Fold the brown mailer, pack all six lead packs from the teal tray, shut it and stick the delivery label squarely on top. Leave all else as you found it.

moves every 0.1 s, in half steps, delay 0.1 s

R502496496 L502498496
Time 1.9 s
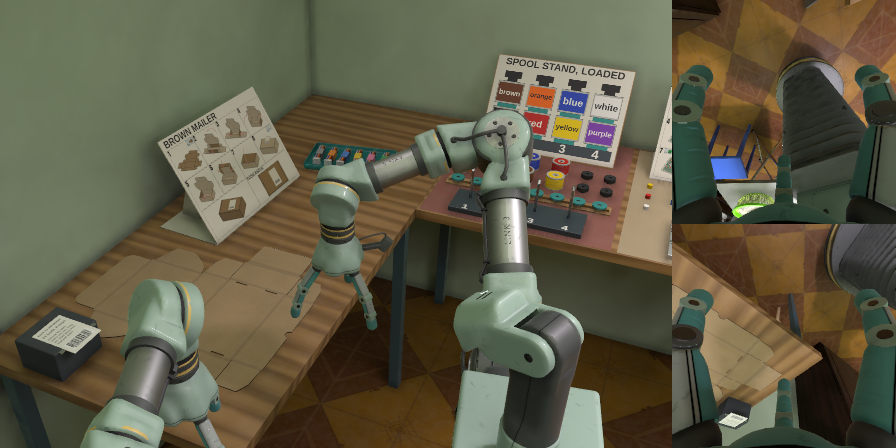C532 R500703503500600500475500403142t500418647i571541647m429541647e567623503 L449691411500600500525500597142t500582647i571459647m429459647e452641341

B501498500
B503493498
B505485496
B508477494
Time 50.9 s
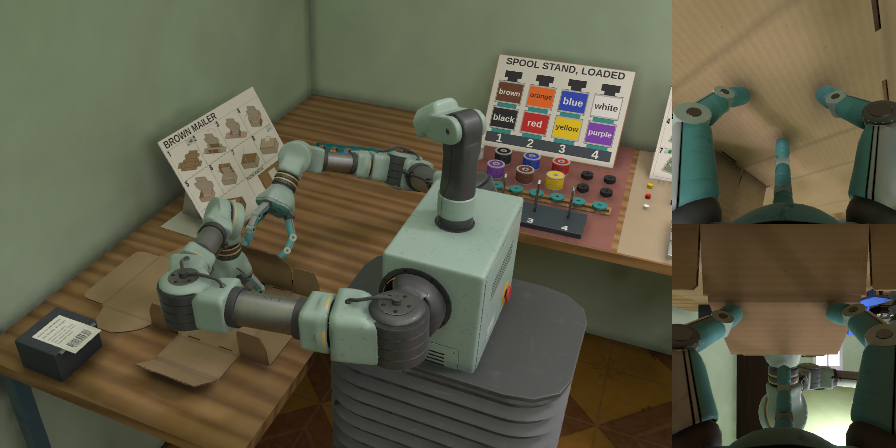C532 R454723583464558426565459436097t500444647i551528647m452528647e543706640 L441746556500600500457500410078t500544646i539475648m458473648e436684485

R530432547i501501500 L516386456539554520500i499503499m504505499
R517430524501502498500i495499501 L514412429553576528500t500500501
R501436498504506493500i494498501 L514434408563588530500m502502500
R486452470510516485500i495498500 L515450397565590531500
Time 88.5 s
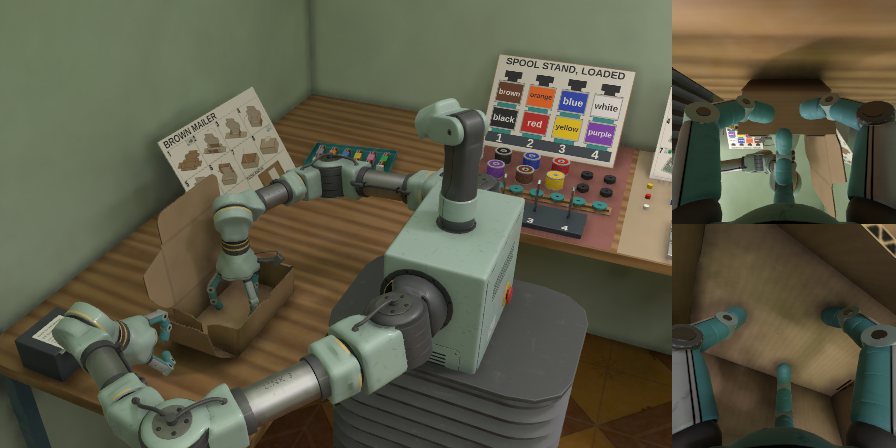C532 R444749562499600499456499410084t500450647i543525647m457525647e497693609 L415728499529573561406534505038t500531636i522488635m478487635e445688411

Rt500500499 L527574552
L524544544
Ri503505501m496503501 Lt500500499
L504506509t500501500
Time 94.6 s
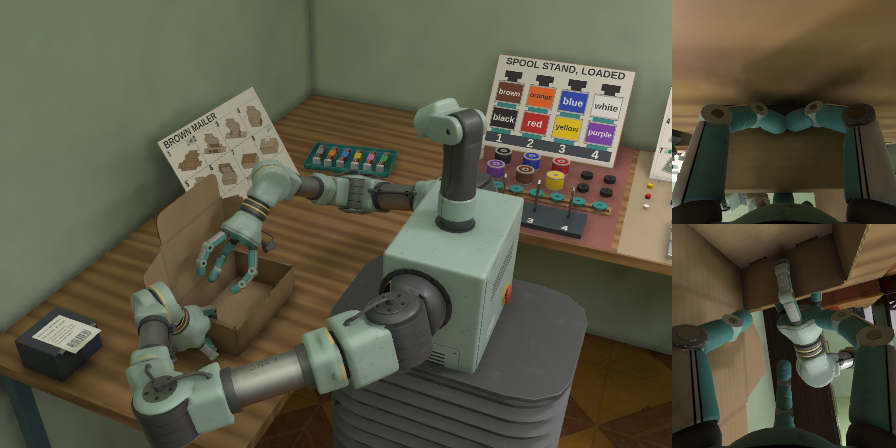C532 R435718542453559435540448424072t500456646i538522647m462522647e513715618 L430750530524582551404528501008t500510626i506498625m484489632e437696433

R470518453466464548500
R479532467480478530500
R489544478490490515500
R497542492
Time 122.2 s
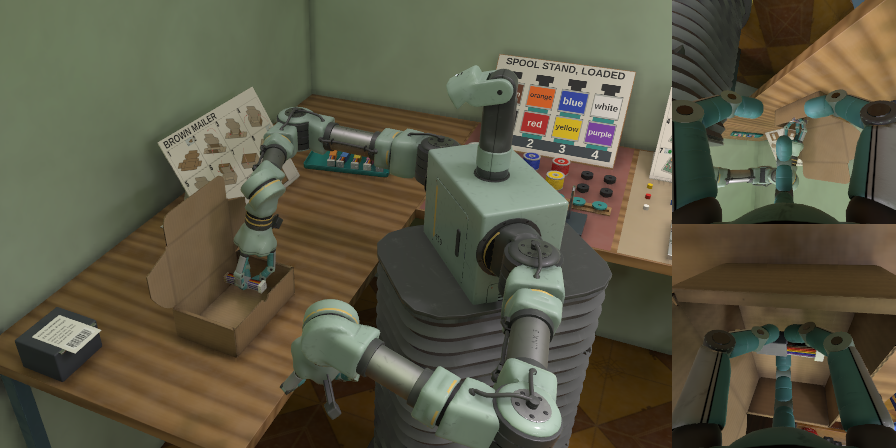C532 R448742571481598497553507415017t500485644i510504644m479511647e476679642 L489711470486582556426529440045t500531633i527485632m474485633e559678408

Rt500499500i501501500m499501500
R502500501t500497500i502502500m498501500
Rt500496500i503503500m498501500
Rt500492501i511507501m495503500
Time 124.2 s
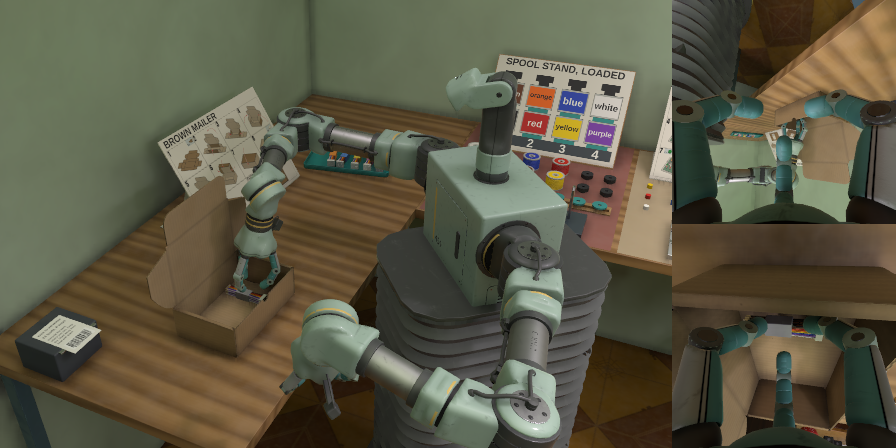C532 R448739571480598496553507415043t500472646i527516648m475514646e476677642 L488711470486582556426529440045t500531633i527485632m474485633e559678408

R554438573
R576468605500504500500
R588486629500510500500
R588496647499522497500i499500500
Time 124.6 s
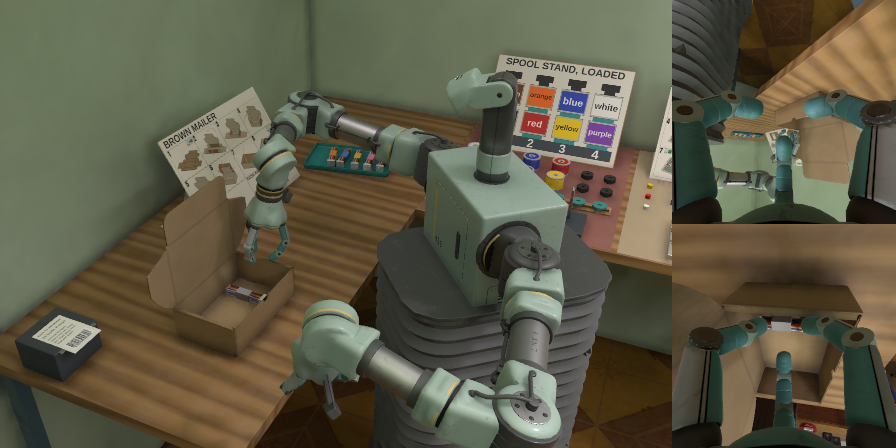C532 R456726581480598496552508415041t500472646i525514647m475514646e483671652 L489711470486582556426529440045t500531633i527485632m474485633e559678408

R577502659499534497500
R558504665498542495500e640522617
R542506671498546495500
R532506672498546495500
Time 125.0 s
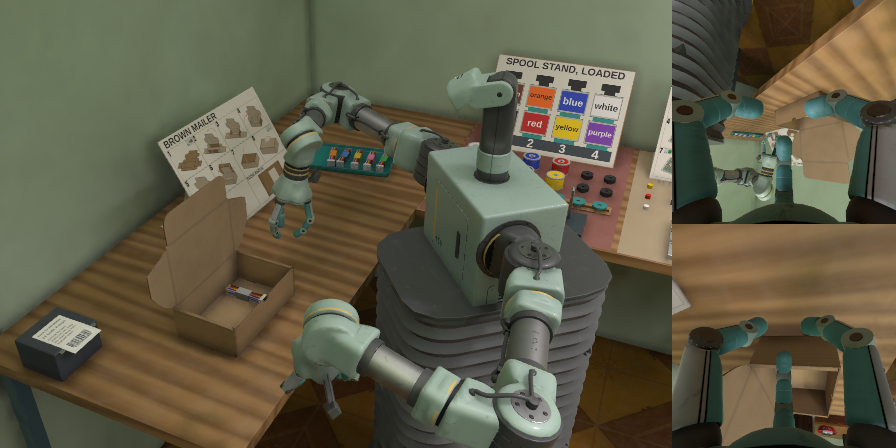C532 R469727607480598498538506408041t500472646i524514647m475514646e503674674 L489711470486582556426529440045t500531633i527485632m474485633e559678408

R530508673500546496500
R530506673500546496500
R529506675500546496500
R529504675500546496500e623536528
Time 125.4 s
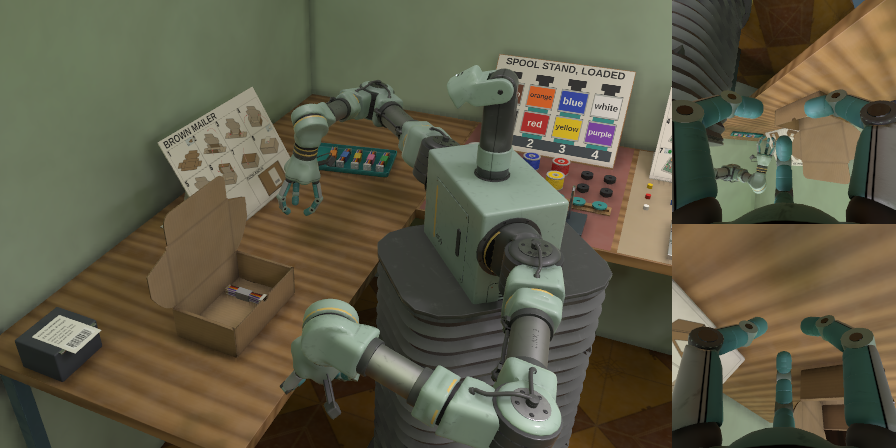C532 R474728635483599502513504401041t500472646i524514647m475514646e529680687 L489711470486582556426529440045t500531633i527485632m474485633e559678408

R529506675500544496500e605530519
R528506672499544497500
R528506672499546497500
R528504672499546497500
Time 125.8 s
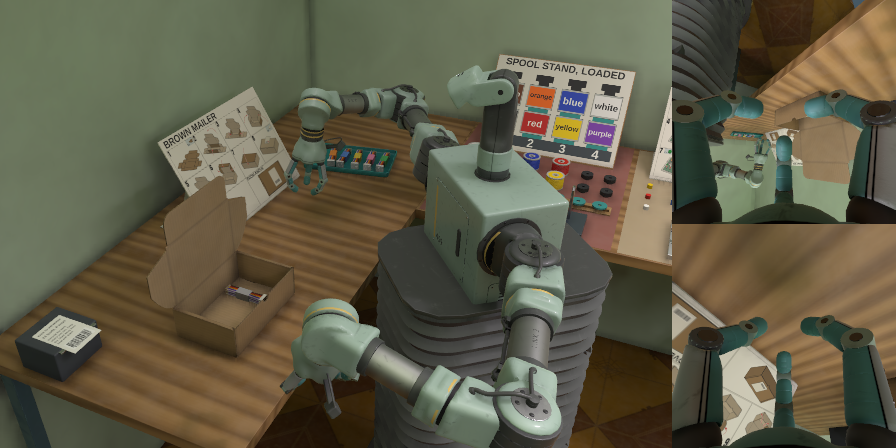C532 R478729664486599504488503401041t500472646i524514647m475514646e548685692 L489711470486582556426529440045t500531633i527485632m474485633e559678408

R527504674500546496500e542498502
R527504674500546496500e522498500
R527506674500546496500e509496500
R527504674502546496500e491496500
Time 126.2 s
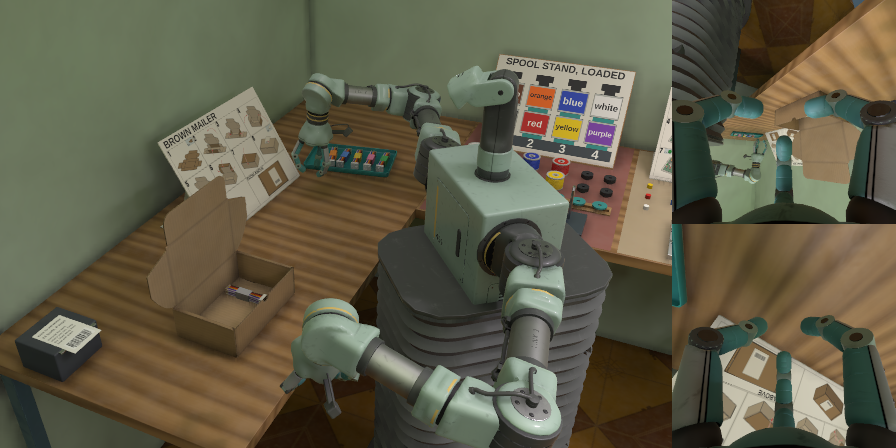C532 R483731693490599506462502407041t500472646i524514647m475514646e557685692 L489711470486582556426529440045t500531633i527485632m474485633e559678408

R526504671502544496500
R524504666502542496500
R522504658501540498500
R520504643501530498500
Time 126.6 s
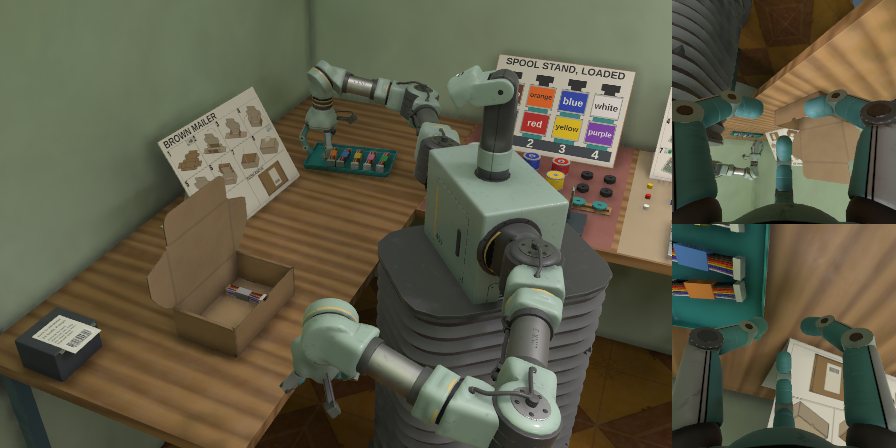C532 R487732722494600507440502420041t500472646i524514647m475514646e555684692 L489711470486582556426529440045t500531633i527485632m474485633e559678408

R518502626
R512500590
hold
R501496516
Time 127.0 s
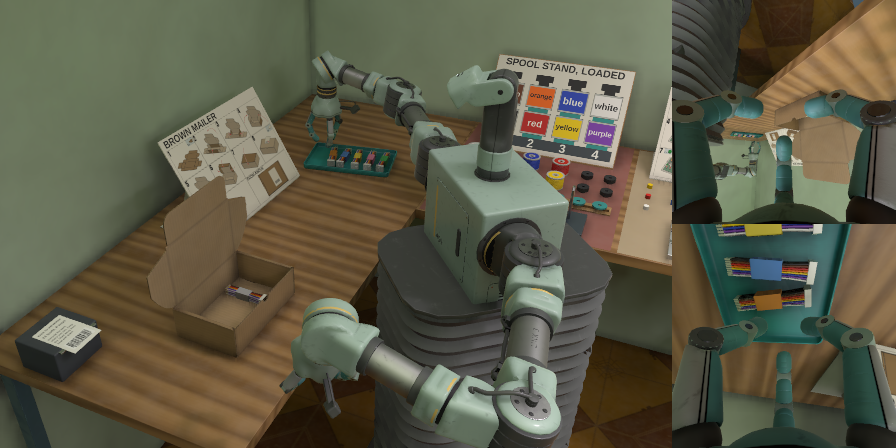C532 R491733744496600507430502429041t500472646i524514647m475514646e543681691 L488711470486582556426529440045t500531633i527485632m474485633e559678408

hold
hold
hold
R516512495503492499500
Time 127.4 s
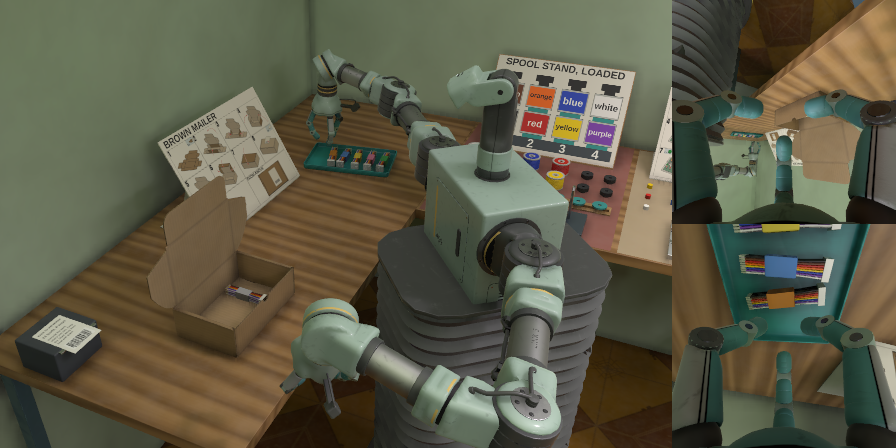C532 R491733746496600508430503429041t500472646i524514647m475514646e541681691 L489711470486582556426529440045t500531633i527485632m474485633e559678408

R531528492501484498500
R539550491501480498500e553524507 Le496500500
R533562492500484500500
R519566494500490500500
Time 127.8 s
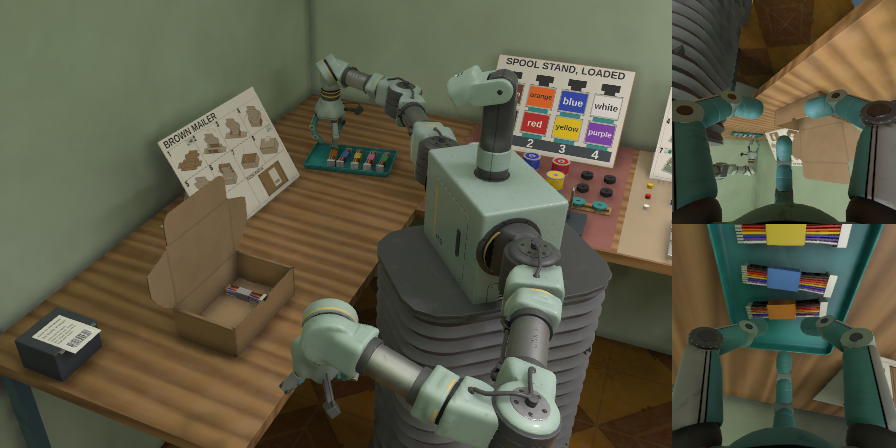C532 R494737746497600508435504424041t500472646i524514647m475514646e546682691 L488711470486582556426529440045t500531633i527485632m474485633e559678408

R508560497
R504538497
hold
hold
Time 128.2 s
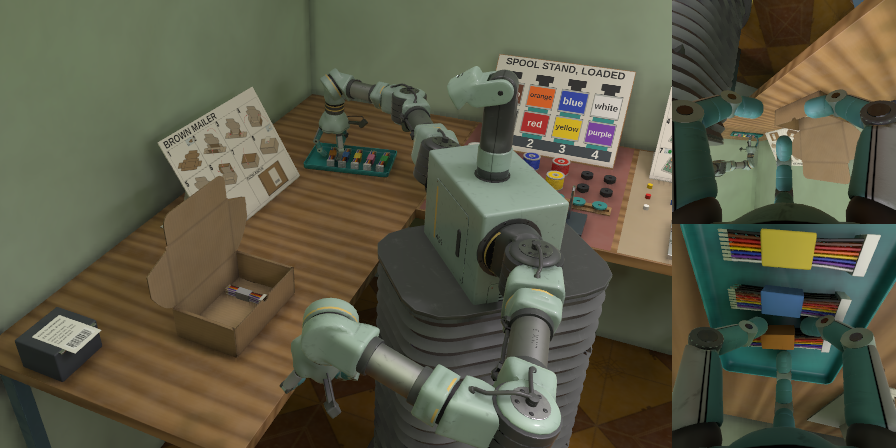C532 R496748745497600508438505421040t500472646i524514647m475514646e549686692 L488711470486582556426529440045t500531633i527485632m474485633e559678408

R503498499t500504500i496498500m503498500
Rt500505500i496497500m504498500
Rt500505500i496497500
Rt500505500i496497500m504498500
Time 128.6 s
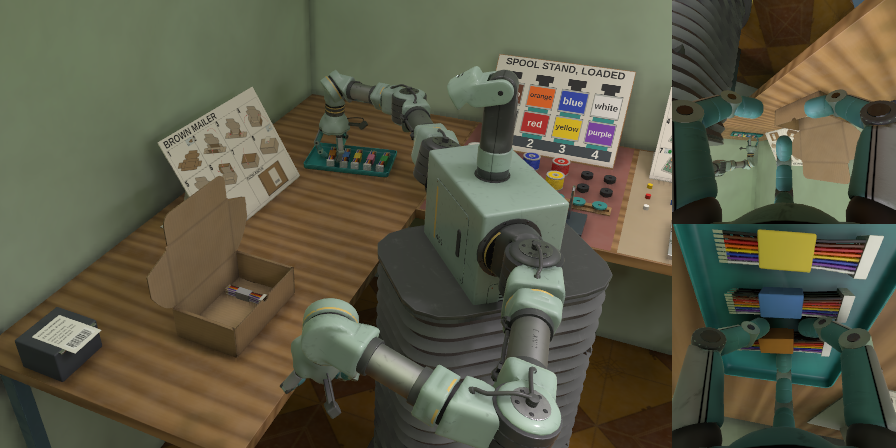C532 R496748745497600508438504421034t500475647i521513647m477513646e549686692 L489711470486582556426529440045t500531633i527485632m474485633e559678408

Rt500505500i496498500
Rt500505500i496498500m501499500
Rt500499500i496498500m499500500
Ri495497500
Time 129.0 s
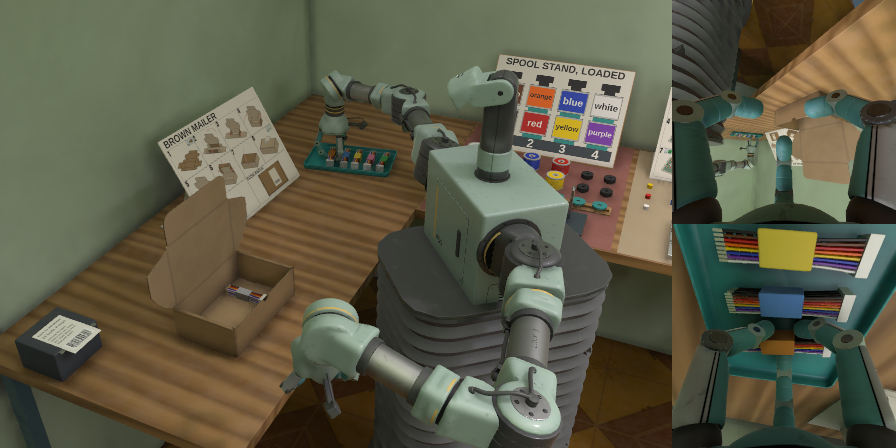C532 R496749745497600508438504421027t500480647i517510647m479512647e549686692 L489711470486582556426529440045t500531633i527485632m474485633e559678408

Ri495497500
Ri495497500
Rt500501499i498499499m502500499
Rt500506498i493497496m508496497
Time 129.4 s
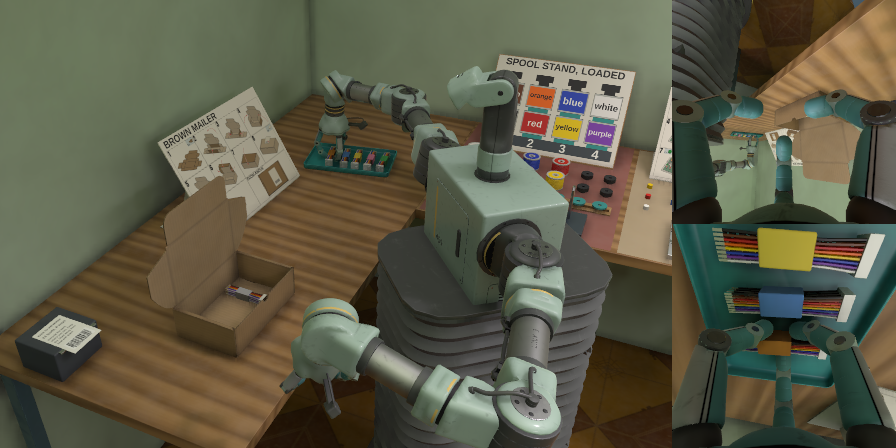C532 R496749745497600508438504421026t500478647i513507647m477512647e549686692 L489711470486582556426529440045t500531633i527485632m474485633e559678408

Rt500511496i487494492m514492494
Rt500512495i484492490m518491492
hold
Rt500506497i486497493m519491491
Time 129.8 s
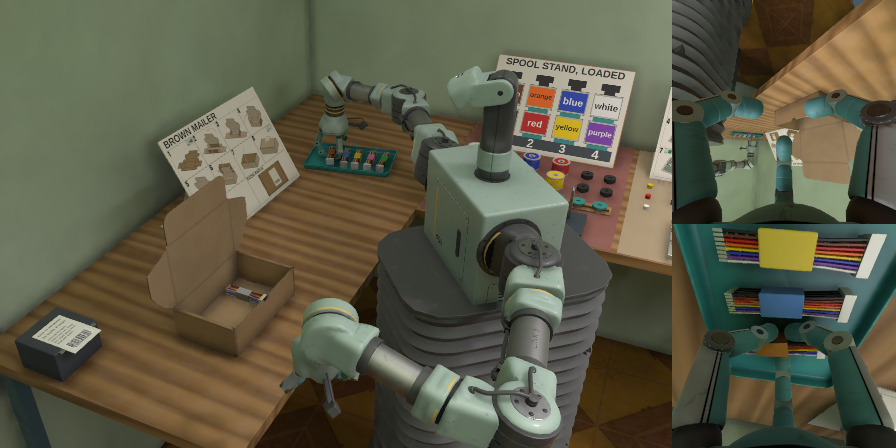C532 R496749745497600508438504421017t500485644i510502644m478511646e549686692 L488711470486582556426529440045t500531633i527485632m474485633e559678408

Ri487500494
Ri487501494
Ri486501494
Rt500504498i486502494m518491491
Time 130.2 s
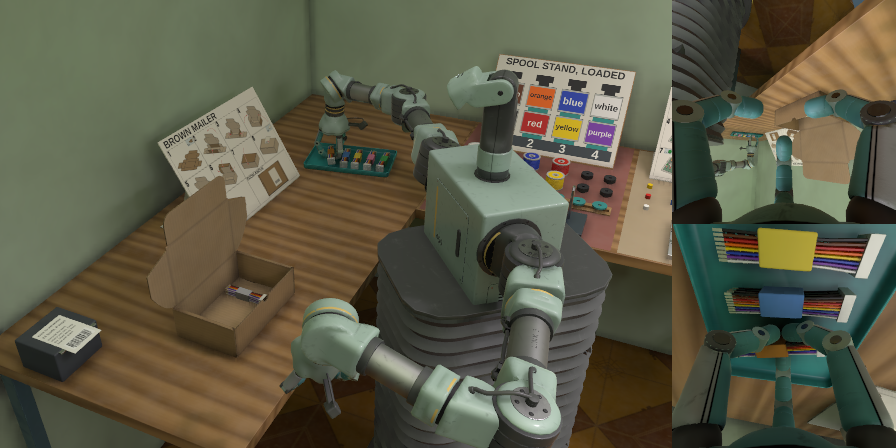C532 R496749745497600508438504421016t500487644i510501644m479511646e549686692 L489711470486582556426529440045t500531633i527485632m474485633e559678408

hold
R503480499i486502494
R503450499i486503494
R501418494
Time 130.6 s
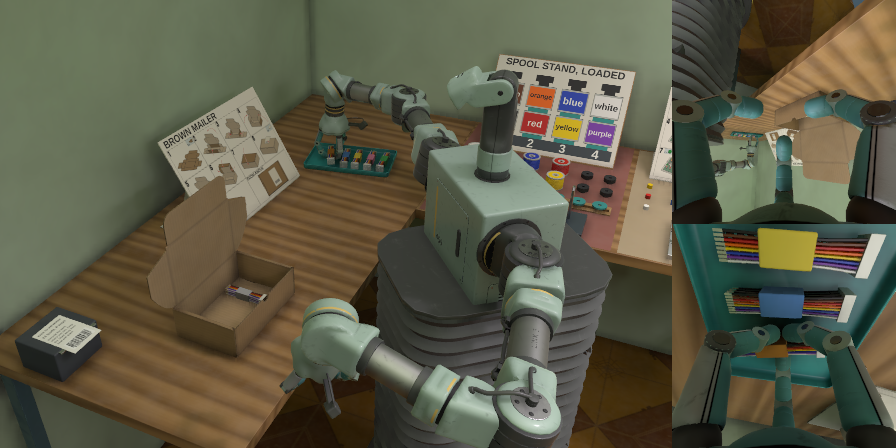C532 R496748745497600508438504421016t500487644i509502644m478511646e549686692 L489711470486582556426529440045t500531633i527485632m474485633e559678408

R499398484
R494404459i486503494e519478503
R488426431t500503499e532488503
R482454396500492500500m519492491e544500502
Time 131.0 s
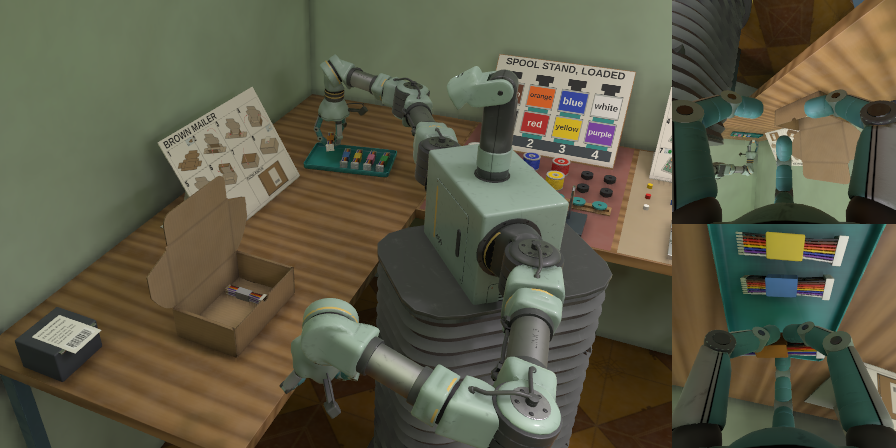C532 R496734743496600508438504421016t500487644i509502644m478511646e551682692 L489711470486582556426529440045t500531633i527485632m474485633e559678408

R478476365500480500500i486504495e549508501 Le498500499
R474486342500466500500e543514500
R471492330498460499500i485504494
R472494328498456499500m520491490
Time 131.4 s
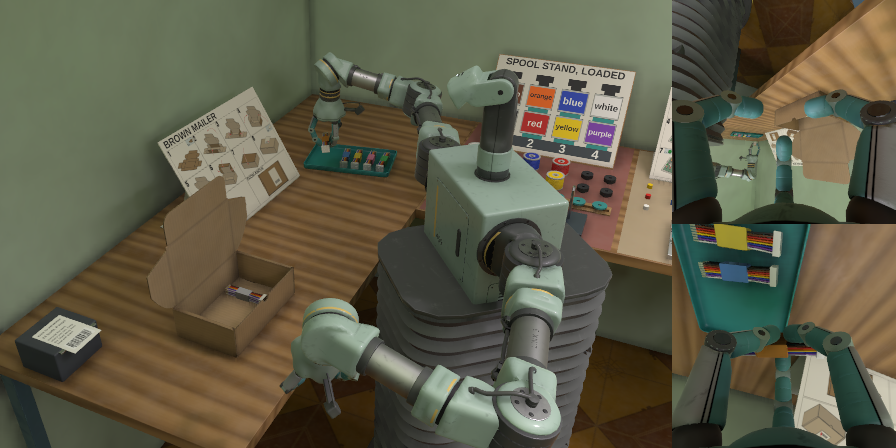C532 R492729724496600509445505416016t500487644i509503644m478511646e559682692 L489711470486582556426529440045t500531633i527485632m474485633e559678408

R469494329498456499500t500502499
R469494329497456501500m520492490
R469494329497456501500m521492490e460504499
R470494327496456500500e440502498
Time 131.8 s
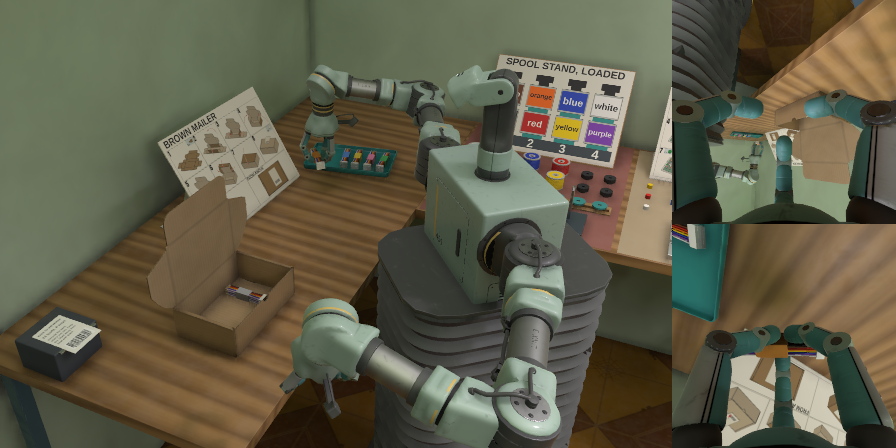C532 R487728696494599508468506406016t500487644i509504644m478511646e559683692 L489711470486582556426529440045t500531633i527485632m474485633e559678408

R470494327498456499500i486502494e423500496
R469494329498456499500t499501499e410492492
R469492329498456499500e396488487
R469492329497456501500
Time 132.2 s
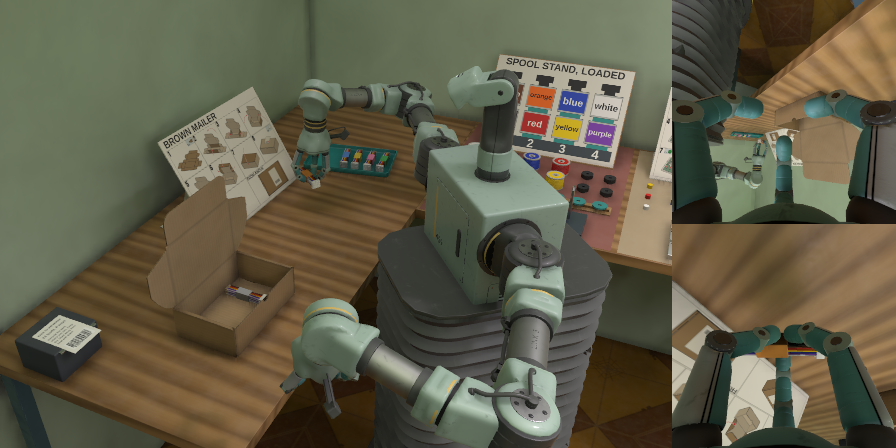C532 R481727668493600506492505400016t500487644i509503644m478511646e549683692 L489711470486582556426529440045t500531633i527485632m474485633e559679408

R469492329498456499500t499501500
R469492329497456501500t499501500
R468492330498456499500t499501500m522492489
R468494330498456499500t499501499
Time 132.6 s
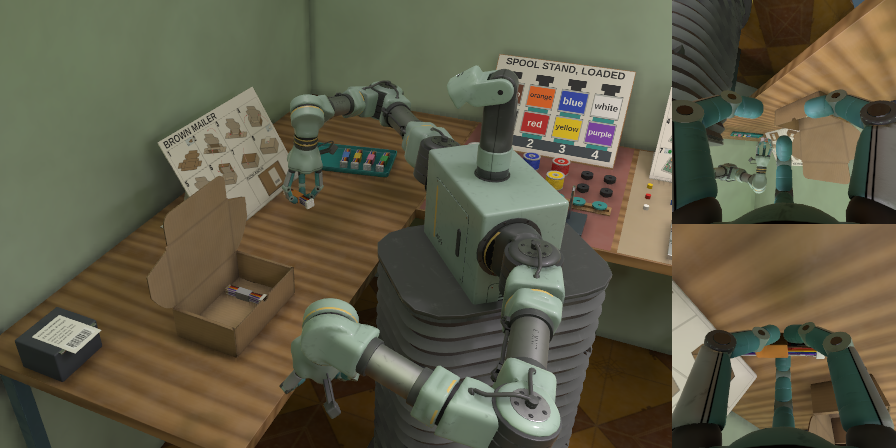C532 R476726639492600504517505402016t500487644i509503644m478511646e529679687 L489711470486582556426529440045t500531633i527485632m474485633e559678408

R468494330498458499500t499501499e348470415
R464494330497458501500
R456492333497460501500t499501500
R444494338499466502500t499501500
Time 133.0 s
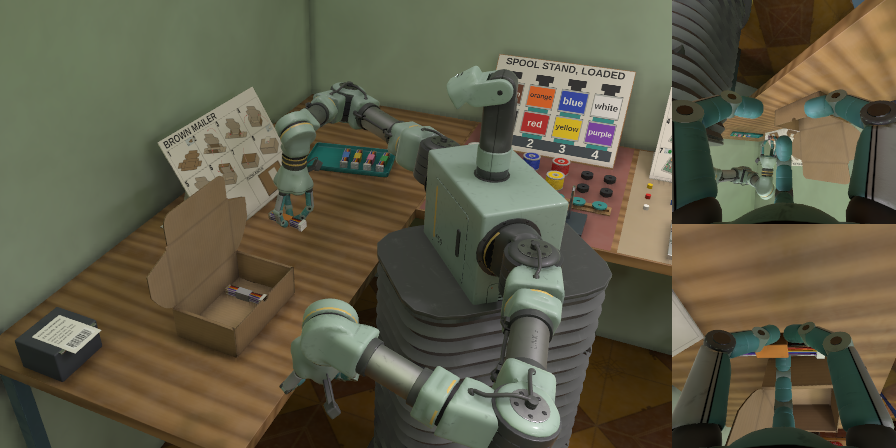C532 R470726611491600501540505409016t500486644i509503644m478511646e504675674 L488711470486582556426529440045t500531633i527485632m474485633e559678408

R430496344t499501500
R418498349t499501500
R413498356t499501499
R417504369t499501499
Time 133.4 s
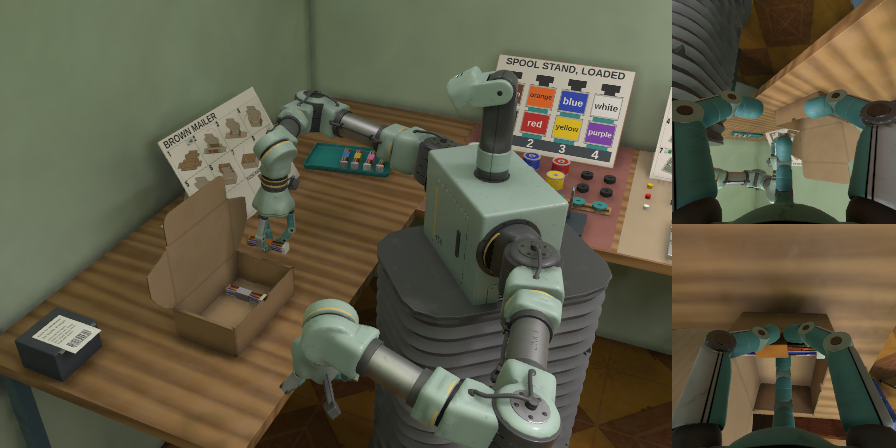C532 R459725585491600500553505416016t500486644i509503644m478511646e483672653 L489711470486582556426529440045t500531633i527485632m474485633e559678408

R431518390t499501499
R450548422t499501500
R470582453t499500500
R486602479t499501500i486502494
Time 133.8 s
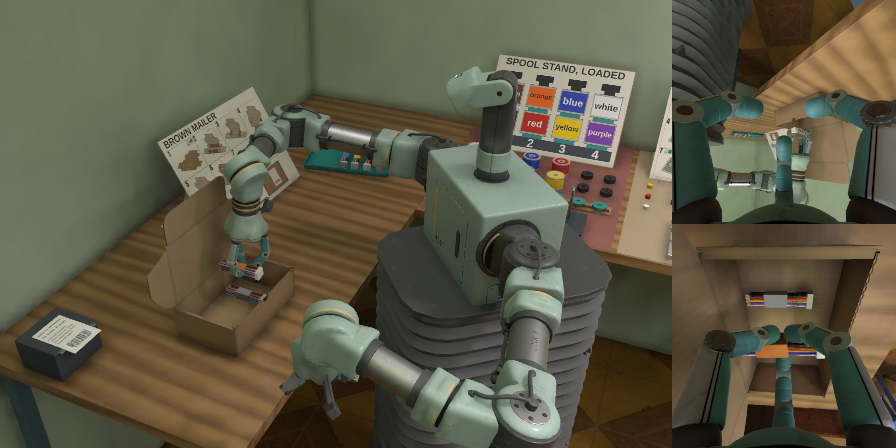C532 R447728565491600500554505416016t500486644i509503644m478511646e472673632 L489711470486582556426529440045t500531633i527485632m474485633e559678408

R494604495t499501500
R502582505t499501500
R509550518t499501499
R515522528t499501499
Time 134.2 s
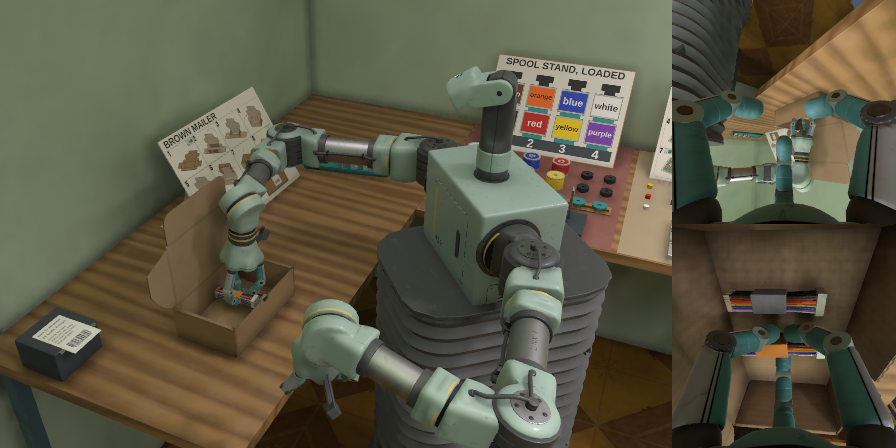C532 R445745562491600500553505416016t500486644i509503644m478512646e470684629 L489711470486582556426529440045t500531633i527485632m474485633e559678408

R519508532t499501499
R517504529t499500500i494500497m511496495
Ri499500500m501500500
Rt500499500i501501500m499501500
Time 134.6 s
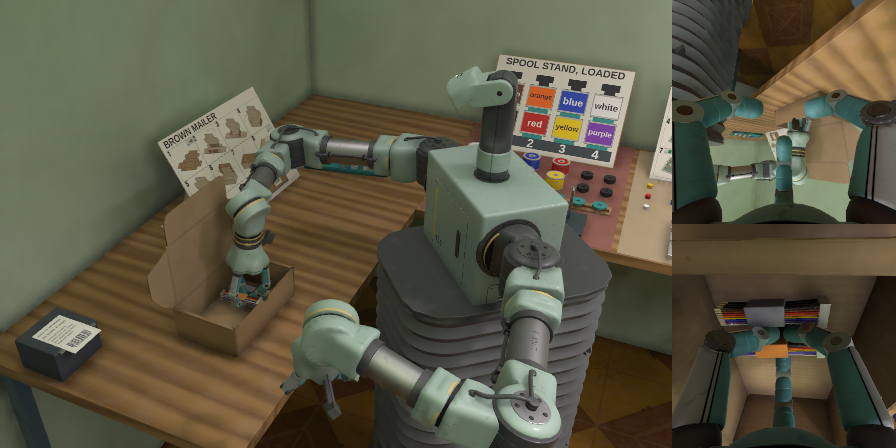C532 R447748566491600500553505416016t500486644i510503644m478512646e472686634 L489711470486582556426529440045t500531633i527485632m474485633e559678408

R503498504t500497500i502503500m498501500
Rt500496500i503503500m498501499
Rt500491501i511508501m495503500
Rt500491502i512509501m495504500
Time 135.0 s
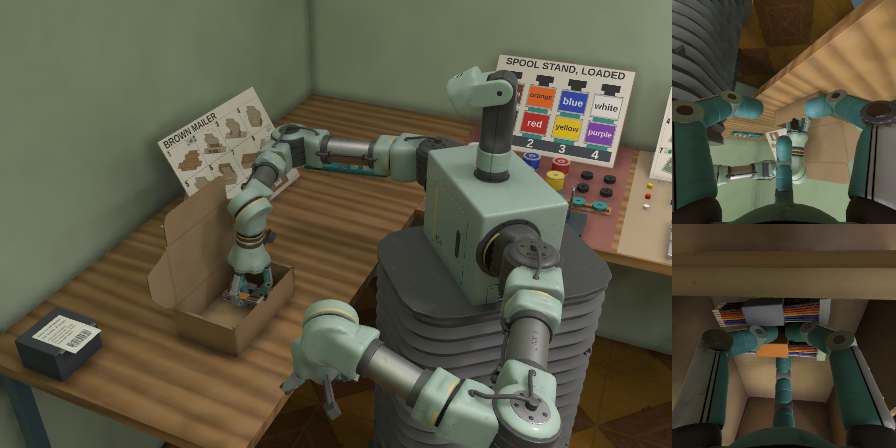C532 R447749567491600500553505416022t500483644i512504644m476513646e473686635 L489711470486582556426529440045t500531633i527485632m474485633e559678408

Rt500492502i509507502m498502501
Ri505504501m502500500
Rm504498500
Rt500499501
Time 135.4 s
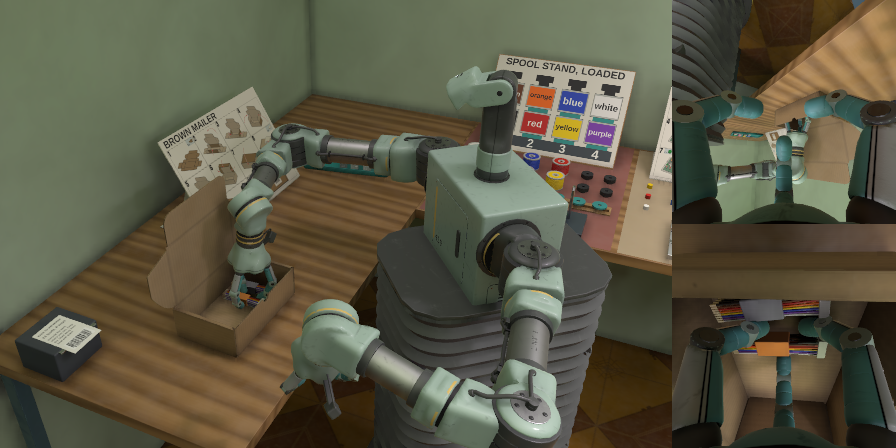C532 R447749567491600500553505416040t500474646i523513646m472516647e473686635 L489711470486582556426529440045t500531633i527485632m474485633e559678408

hold
Rt500499500
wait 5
R501498503
R503500504
hold
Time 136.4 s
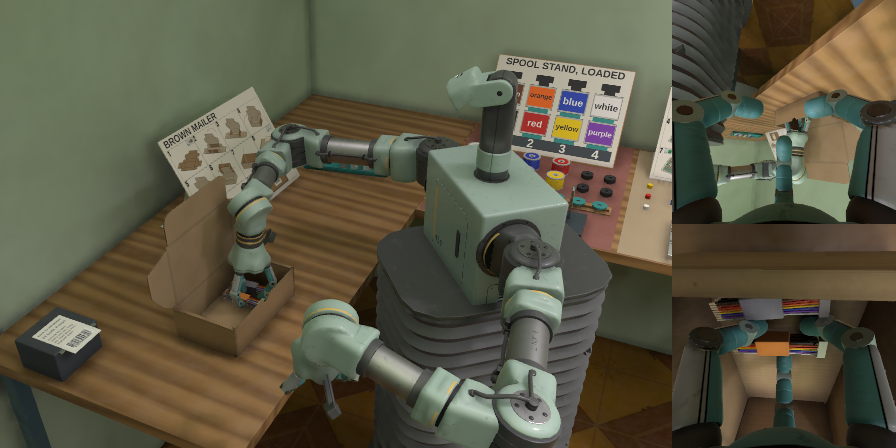C532 R447749567491600500553505416040t500472646i524513646m476514646e473686635 L489711470486582556426529440045t500531633i527485632m474485633e559678408

R503498504
hold
Ri501501501
hold
hold
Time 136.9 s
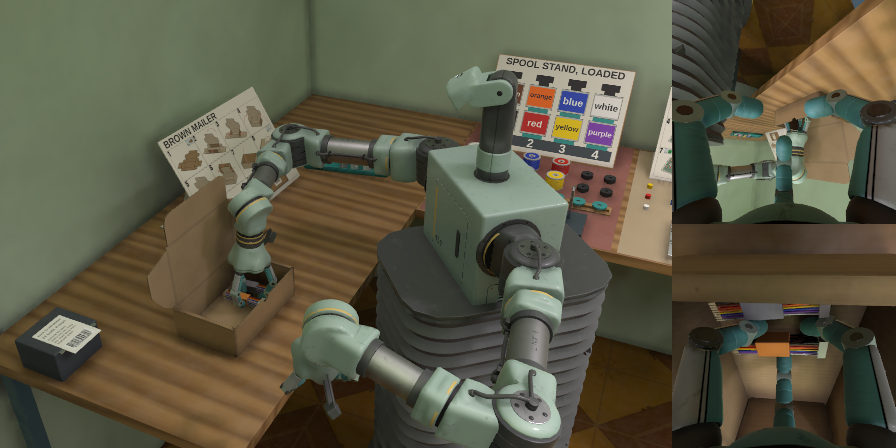C532 R447749568491600500553505416040t500472646i524514647m475514646e473686635 L489711470486582556426529440045t500531633i527485632m474485633e559678408

R502458501
R503418504
R506384510
R516384522
R534408547
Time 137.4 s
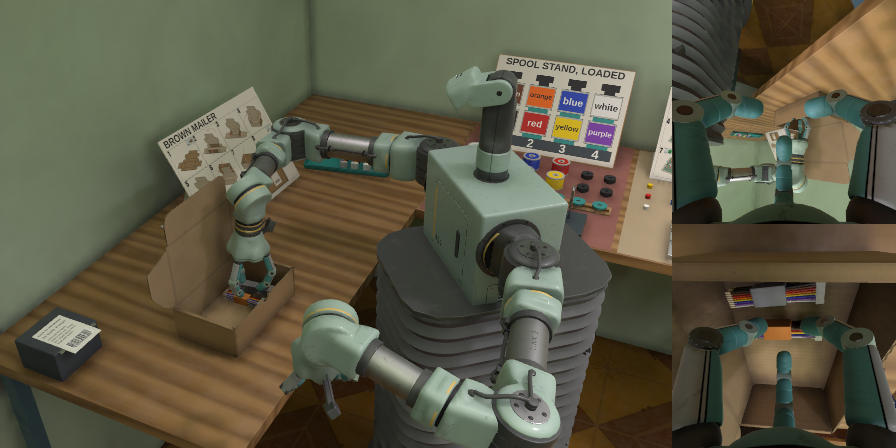C532 R447739568490600500553505416041t500472646i524514647m476514646e473680636 L489711470486582556426529440045t500531633i527485632m474485633e559678408

R553438577
R575468611499504497500
R587488635499510497500
R591496651499524497500
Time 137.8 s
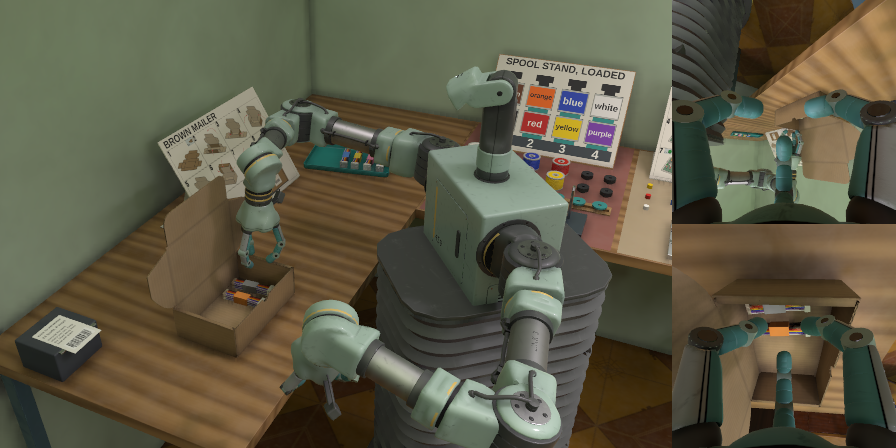C532 R454727578490600500553505415041t500472646i524514647m476514646e479673647 L489711470486582556426529440045t500531633i527485632m474485633e559678408

R584500659499534497500
R569502667499542497500
R557506672499546497500
R547506675500546496500
